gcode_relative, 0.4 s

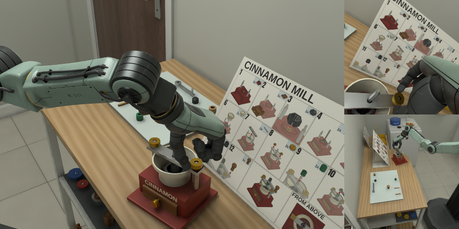R 485 -663 149, -1 0 -100, 93 -36 -1, 14, tips 16 35 148, 26 82 150, 8 54 85, -14 51 74. Base. Camera 47 -1087 668, 55 63 -55, 75 -66 0

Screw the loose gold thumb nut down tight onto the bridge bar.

G91 G1 X0.0 Y0.0 Z0.0 A0.0 B0.0 C0.0 S0.0
M100 (thumb) -2.3 13.0 -0.2
M100 (index) 3.9 -13.2 -1.3
